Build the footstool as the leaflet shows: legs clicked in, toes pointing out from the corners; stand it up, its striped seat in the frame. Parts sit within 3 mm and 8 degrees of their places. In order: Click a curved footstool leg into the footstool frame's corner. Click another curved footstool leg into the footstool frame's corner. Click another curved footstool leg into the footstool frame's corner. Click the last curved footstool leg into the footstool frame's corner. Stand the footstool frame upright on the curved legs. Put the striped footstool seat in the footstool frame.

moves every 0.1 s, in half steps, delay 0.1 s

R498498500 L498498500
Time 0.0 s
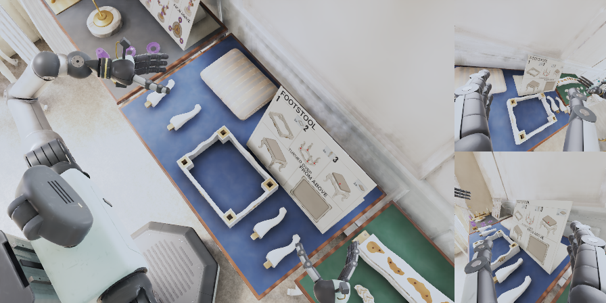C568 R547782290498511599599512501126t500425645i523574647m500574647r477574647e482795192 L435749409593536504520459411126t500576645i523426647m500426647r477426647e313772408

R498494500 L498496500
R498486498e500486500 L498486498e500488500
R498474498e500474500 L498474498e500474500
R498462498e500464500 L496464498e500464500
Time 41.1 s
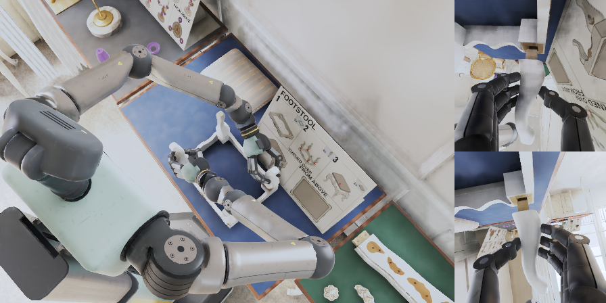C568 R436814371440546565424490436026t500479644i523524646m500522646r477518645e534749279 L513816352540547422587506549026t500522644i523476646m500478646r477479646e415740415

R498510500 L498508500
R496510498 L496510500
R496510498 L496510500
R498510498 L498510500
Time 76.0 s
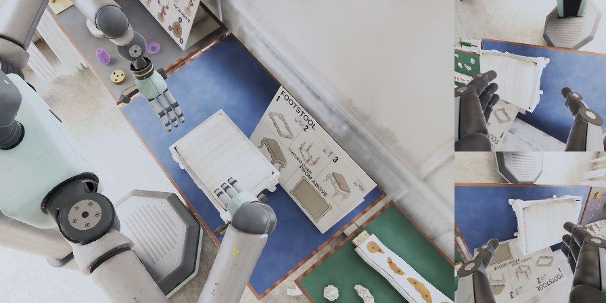C568 R489766317478590537439458567109t500436645i523563647m500563647r477563647e469703225 L433766386519591463439541568109t500564645i523437646m500437647r477437647e365693464

hold
R498498500
hold
hold
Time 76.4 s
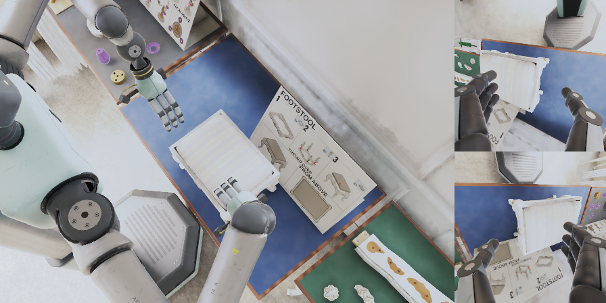C568 R489766317478590537439458567109t500436645i523563647m500563647r477563647e469703225 L433766386519591463439541568109t500564645i523437646m500437647r477437647e365693464

hold
hold
hold
hold
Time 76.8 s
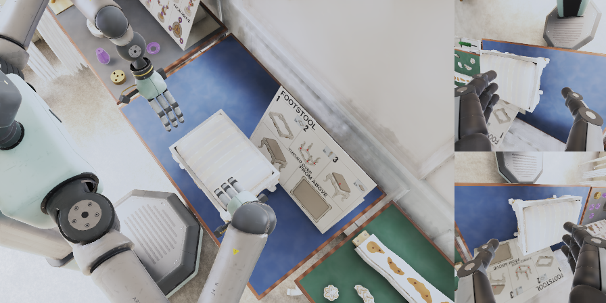C568 R489766317478590537439458567109t500436645i523563647m500563647r477563647e469703225 L433766386519591463439541568109t500564645i523437646m500437647r477437647e365693464

done
